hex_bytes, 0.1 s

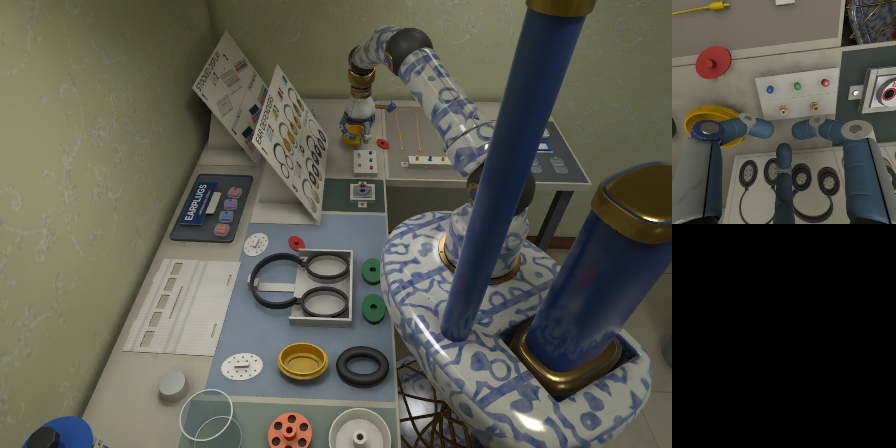R 70 762 1180, 0 100 0, -62 0 -78, 22, tips 0 -21 133, 16 9 133, -16 9 133. Base. Camera 843, 0 69 73, 100 0 0

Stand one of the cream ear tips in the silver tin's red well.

7F77FA84B800800800DE68007F981883C8178247C4817824800800800
